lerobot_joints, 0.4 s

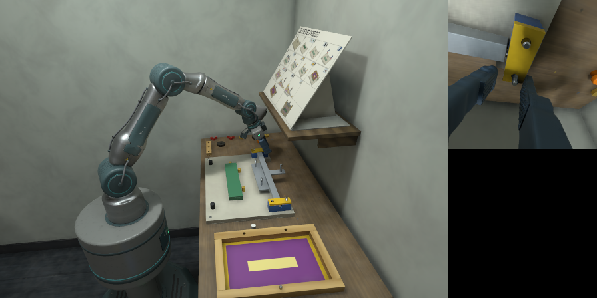R joints -25 32 93 -5 28 31, 663 288 866, 43 16 -89, -1 99 17, 37. Torso joints 23. Base. Camera 404 -854 1491, 4 88 -48, 100 -7 -6
{"j1.pos": -25.3, "j2.pos": 32.3, "j3.pos": 92.5, "j4.pos": -5.2, "j5.pos": 28.2, "j6.pos": 31.0, "grip.pos": 41, "t1.pos": 22.8, "forward.pos": 0.0, "left.pos": 0.0, "turn_left.pos": 0.0}

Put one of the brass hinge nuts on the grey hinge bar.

{"j1.pos": -25.5, "j2.pos": 29.4, "j3.pos": 94.1, "j4.pos": -3.6, "j5.pos": 29.0, "j6.pos": 28.5, "grip.pos": 48, "t1.pos": 22.9, "forward.pos": 0.1, "left.pos": 0.0, "turn_left.pos": 0.0}
